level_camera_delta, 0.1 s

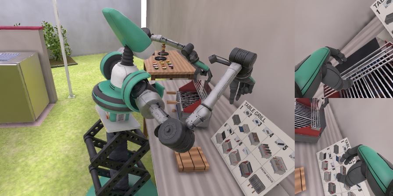R 363 344 682, 0 100 0, 63 0 78, 32, tips 15 23 124, 24 71 126, 6 71 125, -10 41 66, -21 40 60. L 354 435 1102, 3 100 2, -100 3 7, 55, tips 15 -12 125, 24 -81 125, 7 -82 125, -10 -40 66, -22 -39 60. Base. Camera 709, 1 45 89, 100 -2 0

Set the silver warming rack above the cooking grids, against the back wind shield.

R500500500t500500500m500499500r500500500l500500500 L498497498500500500507t500506500i500494500m500494500r500500500l500500500 B500500500
